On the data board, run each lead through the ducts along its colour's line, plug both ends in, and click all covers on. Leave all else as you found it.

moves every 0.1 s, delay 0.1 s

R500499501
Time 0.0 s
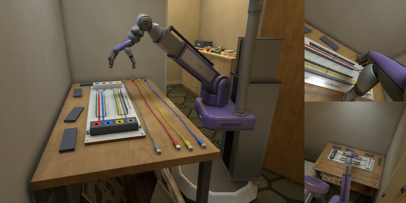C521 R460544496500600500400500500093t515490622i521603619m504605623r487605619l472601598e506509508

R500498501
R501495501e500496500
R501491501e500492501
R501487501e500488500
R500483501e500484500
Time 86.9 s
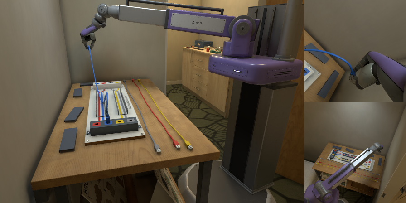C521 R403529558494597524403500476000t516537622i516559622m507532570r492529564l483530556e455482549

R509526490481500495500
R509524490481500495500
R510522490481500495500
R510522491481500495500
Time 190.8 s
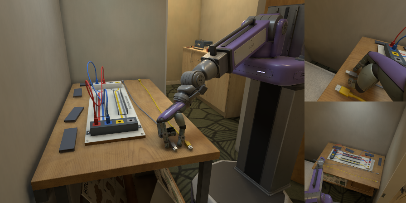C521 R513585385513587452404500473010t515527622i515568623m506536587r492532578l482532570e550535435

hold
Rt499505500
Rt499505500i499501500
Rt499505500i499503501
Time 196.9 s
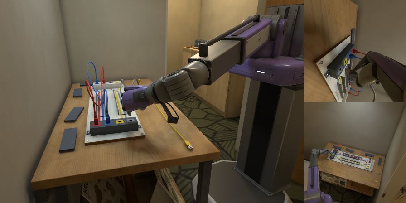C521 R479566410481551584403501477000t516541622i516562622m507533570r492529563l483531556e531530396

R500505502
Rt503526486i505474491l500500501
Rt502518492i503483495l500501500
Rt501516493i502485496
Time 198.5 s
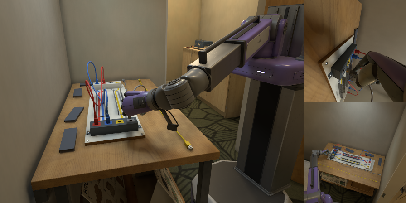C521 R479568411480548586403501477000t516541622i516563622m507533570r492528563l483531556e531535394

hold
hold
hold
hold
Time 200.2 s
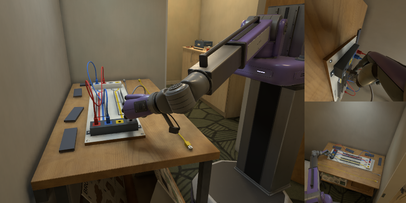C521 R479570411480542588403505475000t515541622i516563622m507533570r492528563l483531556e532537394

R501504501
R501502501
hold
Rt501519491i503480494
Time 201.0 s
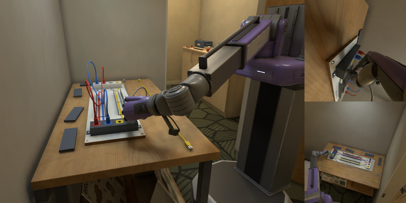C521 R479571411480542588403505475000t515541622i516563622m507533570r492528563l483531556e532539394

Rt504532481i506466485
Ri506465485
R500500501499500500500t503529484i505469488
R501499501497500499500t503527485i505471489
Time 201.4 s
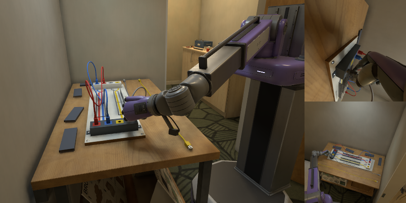C521 R479571411480542588403505475000t516542622i516563622m507533570r492528563l483531556e532539394

R501499502494500498500t503525487i505473491
R500498503490500497500t502522489i504476492
R500498503487500497500t501517492i503481495
R500498502485500496500t502519491i504479494
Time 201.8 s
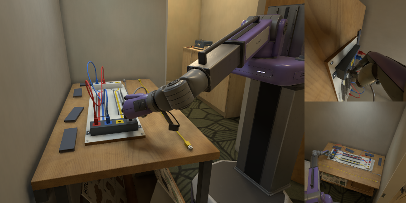C521 R479572411481552583403505475000t515542622i515564622m507533570r492528563l483531556e531536396

R500498502484500496500t503521490i504477493
R500498503483500496500t503522489i504475492
R500498503484500496500
R500499502487500497500i504477492
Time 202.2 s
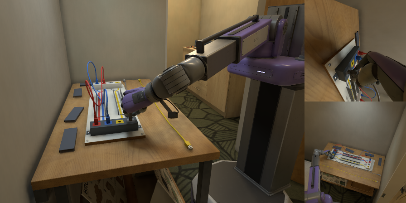C521 R479571411484570570404505474000t515541622i515563622m507533570r492528563l483531556e530528403

R500499502490500498500
R501499501493500498500
hold
hold
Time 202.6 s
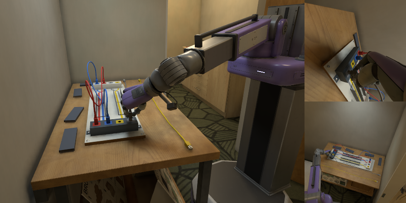C521 R479572412487578561404504473000t514542622i516564622m507533570r492528563l483531556e529524408

hold
R501503500t504525487i505472490
R501506500t505530482i506466486
R501509500t506531481i507465485
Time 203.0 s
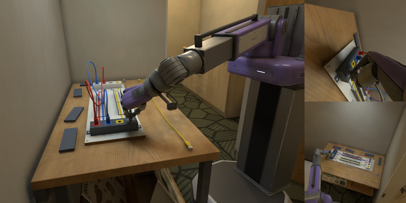C521 R479572412487579560404504473000t514542622i515564622m507533570r492528563l483531556e529524409

R501510500i507464485
R501511500t507530482
R500512501
R500511501
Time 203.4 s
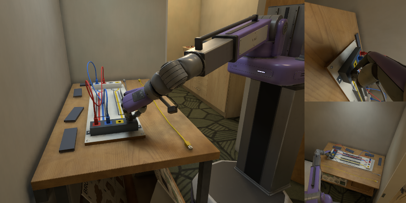C521 R479574411486578560404504473000t513543621i515564622m507533570r492528563l483531556e530527408

R500511501t507531481i507465485
R500511501
hold
hold
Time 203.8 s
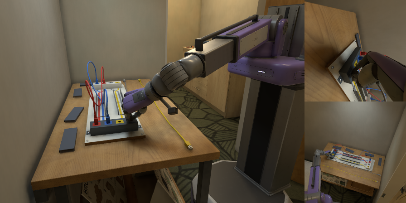C521 R480575411486578560404503473000t511543621i515565623m507533570r492528563l483531556e530528408

hold
R499506501t504516493i503481495
R499501501t501500500i500499500m500500499r500500499l500500499
R499498501500499498500t500499500i500501500m500500499r500500501l500500501
R499497501m500500499r499500500l500500501
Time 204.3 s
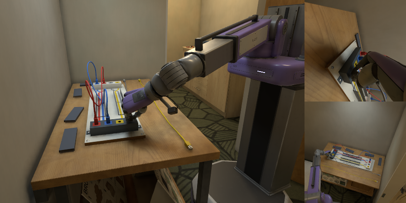C521 R479574411486579560404504473000t512542621i515566623m507533570r492528563l482531556e530527408

Rt500500499i500501500m501500500r499500500l500500501
Ri500501500m501500500r500500499
R500498502t500499499i500503500m499500500l501500500
R500497501m499500500
R501493496i500501500
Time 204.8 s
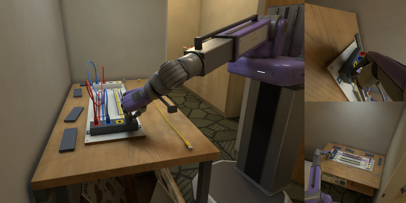C521 R479574411487579560404505473000t512539621i515567623m507533570r492528564l482531556e530526408

R503488491i500499500
R507481488i500498500
R511475487502500501500t500499501i500498500m500500503r500500502l500500502
R519468493506501503500t502494501m500502505r500499505l500501505
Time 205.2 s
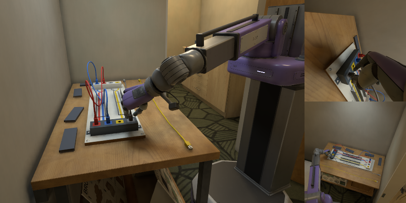C521 R480570408487579560404505473000t512539620i515567623m507533570r492528564l482531556e531522406

R526462500510501505500t503492501m500502508r499501509l500499508
R532459507513501505500i500499500m500502511l500501507
R532459514513501505500i500499500r500501505l501500507
R525463527511502505500m500502507r500501503
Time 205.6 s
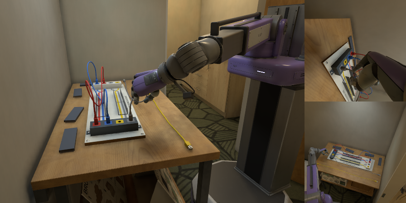C521 R490555407483570569404502474003t514532622i515566623m507534578r491529572l482530563e541514401

R516470540508502504500m500501505r500501503l500500505
R504481549504501501500r500501502l500501502
R495490554r500501502l500501503
R490496555498500499500r500501502
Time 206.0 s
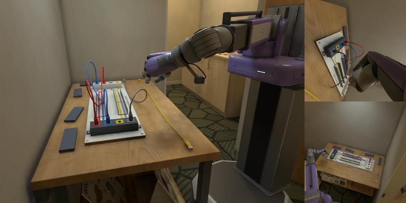C521 R497542421481561577403500475005t515531622i516565623m507536586r492530576l482531568e549507411

R488497555497500499500m500501500l500501502
R487498556496500499500l500501502
R487498555497500499500
R484498554497500499500
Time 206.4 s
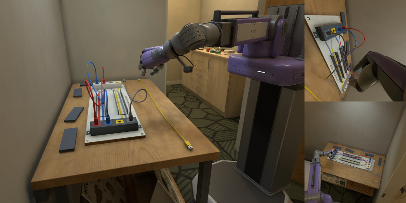C521 R492541444482564574403501475005t515531622i516565623m507536586r492531578l482532570e547505432

R480499553497500499500
R477500551497500499500
R475501551497500500500
R476501551498500500500
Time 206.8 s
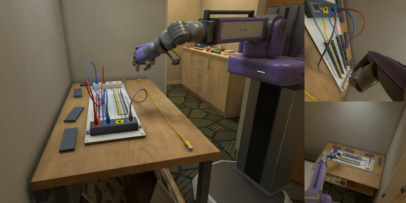C521 R484541465483568571403502475005t515531622i516565623m507537586r492531579l482532570e541503451

R479502552499500500500
R481504553
R483505553
R487506553
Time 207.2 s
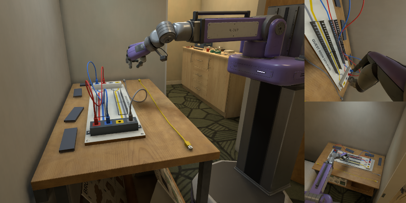C521 R475542487484570570403502476005t515531622i515565623m507537586r492531579l482532570e533504469

R489507554
R492508554
R493509554501501501500
R493510554
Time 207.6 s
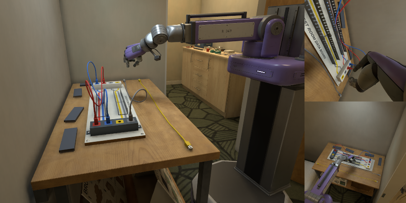C521 R470546509484570570403502475005t515531622i515565623m507537586r492531579l482532570e529506487

R491510554502500501500
R488510552502500501500
R484510552502500501500
R482512552
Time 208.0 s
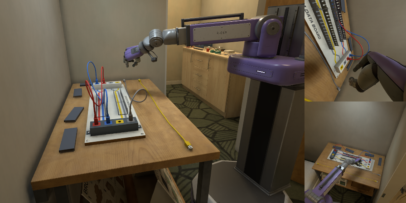C521 R466550531483568571403501476005t515531622i515565623m507537586r492531579l482532570e526510503

R483513550502500501500
R484515550
R484517549501501501500
R485521548501501501500
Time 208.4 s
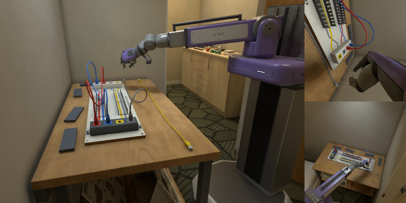C521 R459555552483566573403501476005t515531622i515565623m507537586r492531579l482532570e518516520

R486524547
R488528545
R489530542
R491528537
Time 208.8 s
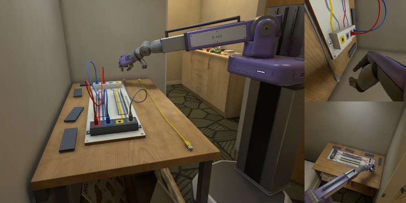C521 R453565572483566573403500477005t515531622i515565623m507537586r492531579l482532570e511525537

R493524531
R496516521
R498509512
R499503504
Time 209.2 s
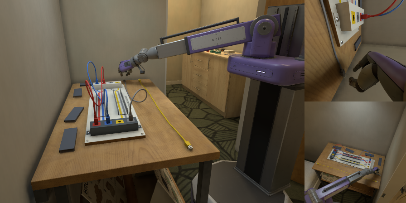C521 R449576586483566573403500477005t515531622i515565623m507537586r492531579l482532570e507534548

hold
hold
hold
R501499500
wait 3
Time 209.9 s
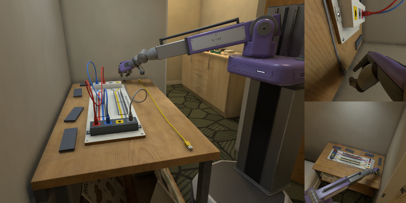C521 R449577587483566573403500477005t515531622i515565623m507537586r492531579l482532570e506535549

hold
hold
R501499498
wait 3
R500506500500499500500
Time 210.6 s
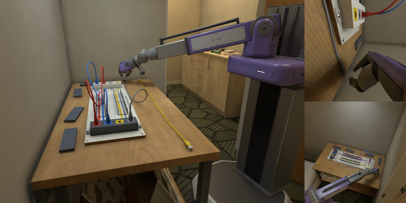C521 R449577586483566573403500477005t515531622i515565623m507537586r492531579l482532570e507535549

R500512500500498500500
R500515499
R500513499500499501500
R500512499
